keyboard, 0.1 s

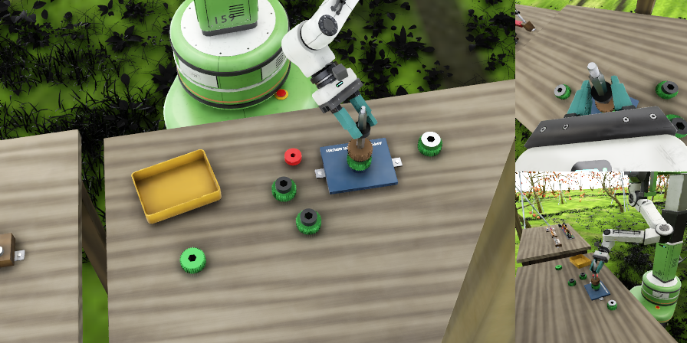R 144 1357 1021, 55 57 -61, -74 0 -67, 37. Base. Camera 1522, -5 83 56, 100 6 0

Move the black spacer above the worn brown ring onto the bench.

> r20 x6
